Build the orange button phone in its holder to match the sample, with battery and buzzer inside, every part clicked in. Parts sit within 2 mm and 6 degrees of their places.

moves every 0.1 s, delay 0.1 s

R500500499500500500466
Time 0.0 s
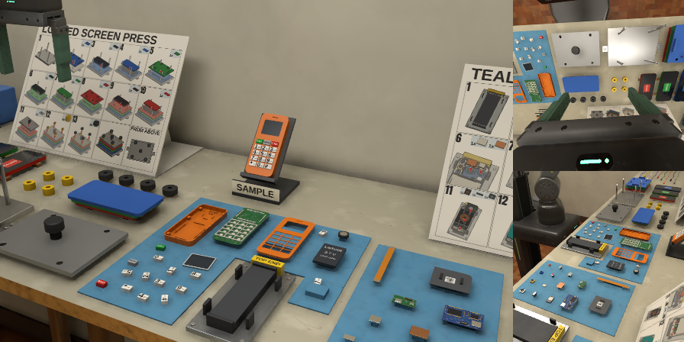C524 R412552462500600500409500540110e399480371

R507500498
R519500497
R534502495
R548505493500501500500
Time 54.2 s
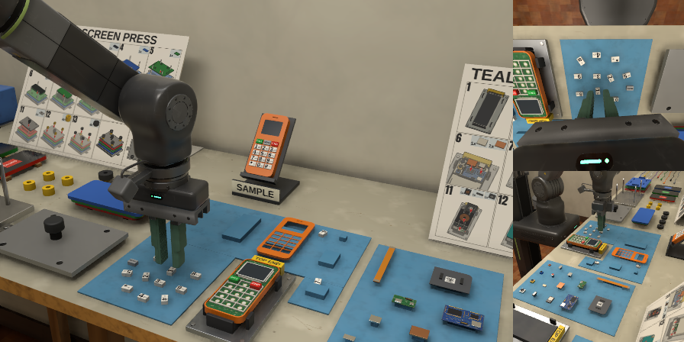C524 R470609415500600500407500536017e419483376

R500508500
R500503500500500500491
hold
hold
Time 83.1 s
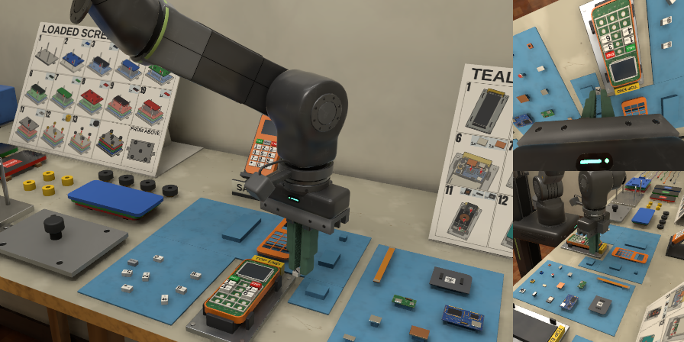C524 R515605405500600500428500569008e443492380

R471494483500545500500
R471497483500545500500
R470499483500544501500
R471500484500543501500
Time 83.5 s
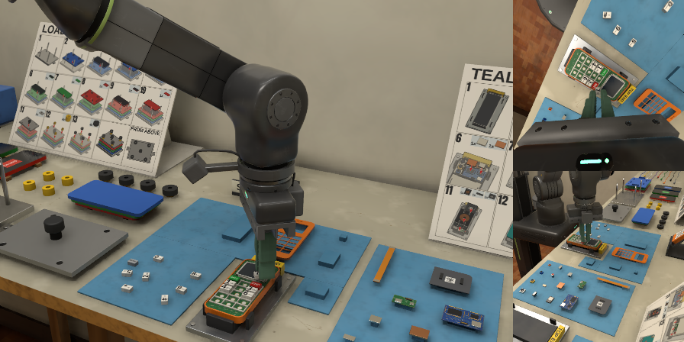C524 R502602397501600500487500599008e433486373

R476500487500536500500
R482500490500526500500
R491500495500514500500
R497500499500505500500
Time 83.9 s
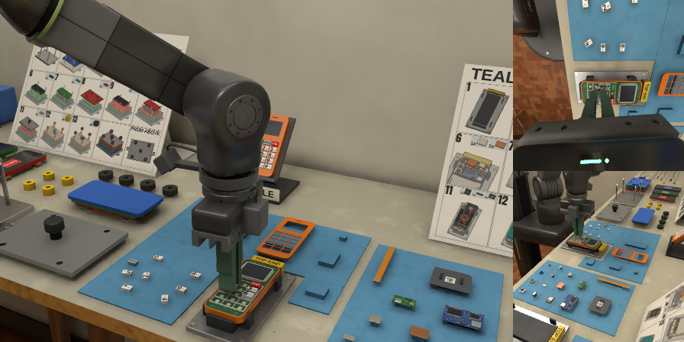C524 R492602392500600500540500592008e426483369

R499500500
hold
hold
R500501499
R500503499
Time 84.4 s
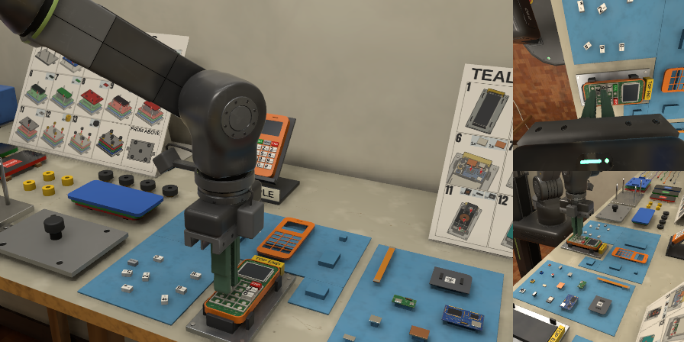C524 R491603391500600500544500590008e425483369

R499504500
R499504500
R499503500
R499502500500500500514
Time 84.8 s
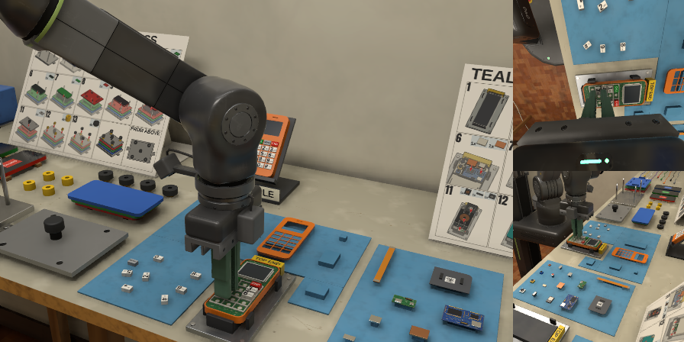C524 R491605391500600500544500590008e427483369

R499500500500500500505
hold
hold
hold
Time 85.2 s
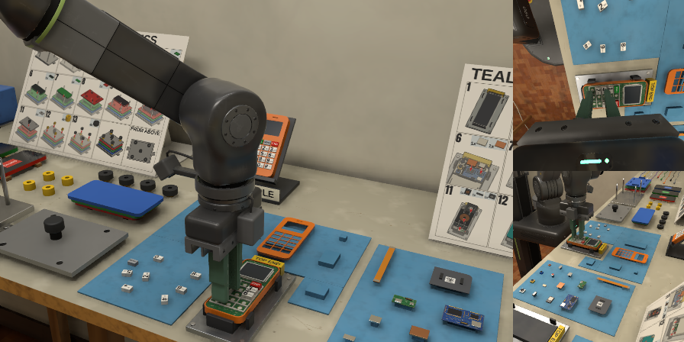C524 R491605391500600500544500590022e427483369

R497497501
R494495502
R492496497
R493500492
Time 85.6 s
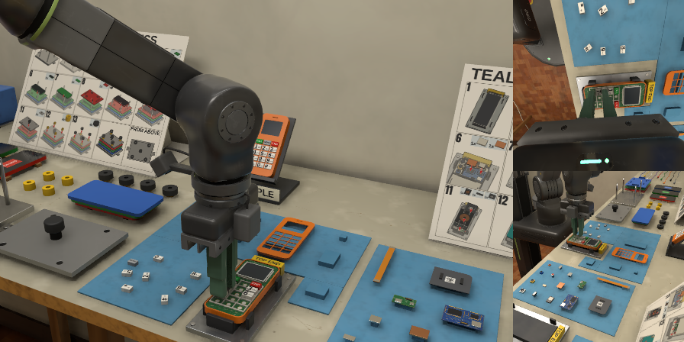C524 R489603391500600500544500590013e424483368

R496505494
R498509498
hold
R500505500
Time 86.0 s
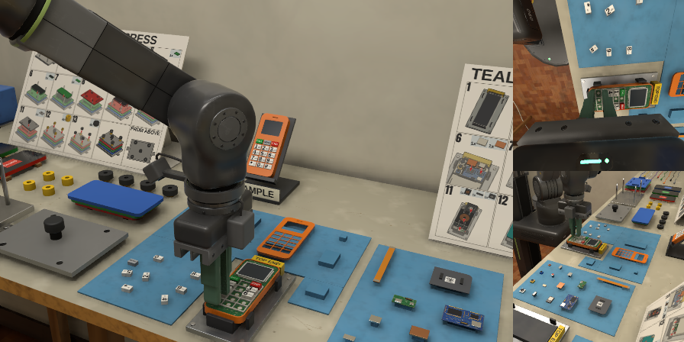C524 R488605389500600500544500590013e425483368

R500505500500500500500
hold
hold
R499498500
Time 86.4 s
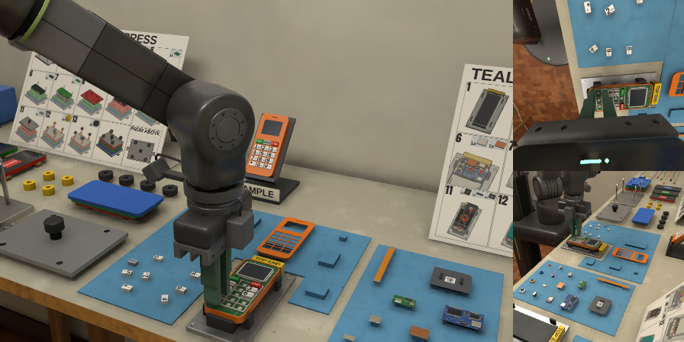C524 R488605389501600501544499590013e425483368

R499493500499498500500
R496492503500489500500
R492496507500477500509
R488499511500464500500
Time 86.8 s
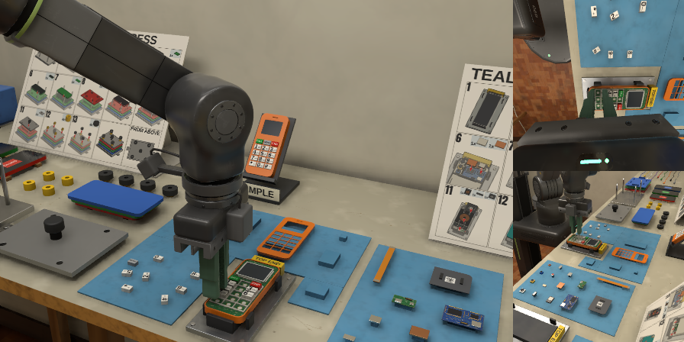C524 R487603390500600500533500595013e423482367

R485500513500454500500
R484502514500450500500
R484506514500450500500
R484510514500450500500
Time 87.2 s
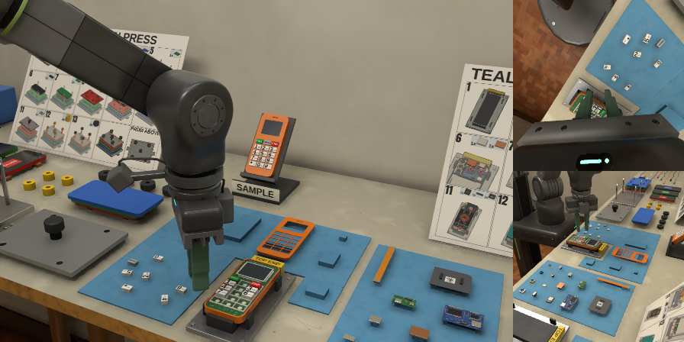C524 R481604396500600500465500594022e420482368

R484512513500452500500
R487510511500460500500
R491507509500470500500
R494504504500483500500
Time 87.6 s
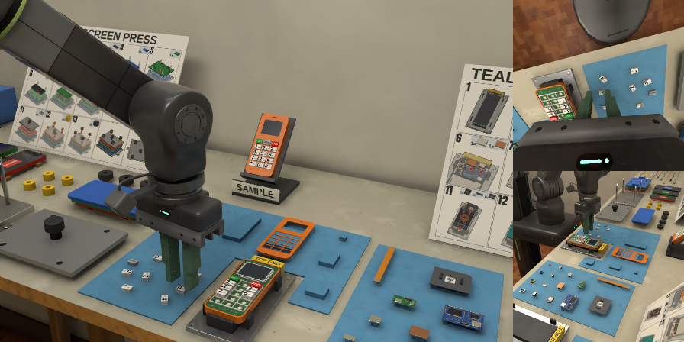C524 R475608402500600500415500552022e420482371

hold
hold
hold
hold
R500505500
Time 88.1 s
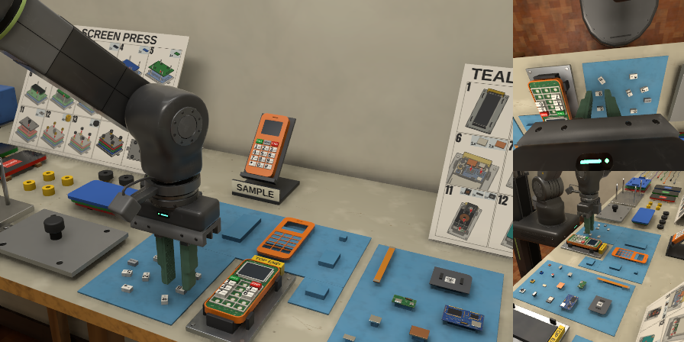C524 R474609402500600500410500544022e420482372

R500511500500501500500
R499509500
R499503500
hold
